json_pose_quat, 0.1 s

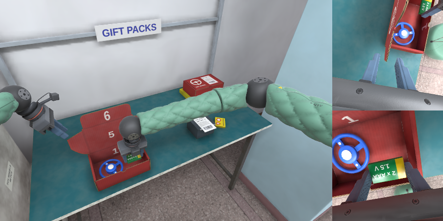R 709 262 94, 18 3 -98, 15 -99 0, 63. L 795 510 238, 5 -43 -90, -99 -16 2, 30. Base. Camera 148 303 773, 75 -26 -61, -32 -95 1
{"right": {"position": [0.709, 0.262, 0.094], "rotation": [0.006, -0.993, -0.073, -0.089], "gripper": 0.063}, "left": {"position": [0.795, 0.510, 0.238], "rotation": [0.152, 0.743, -0.631, 0.163], "gripper": 0.030}, "base": [0.000, 0.000, 0.000]}

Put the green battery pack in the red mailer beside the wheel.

{"right": {"position": [0.708, 0.262, 0.047], "rotation": [0.006, -0.993, -0.073, -0.088], "gripper": 0.061}, "left": {"position": [0.795, 0.510, 0.237]}}
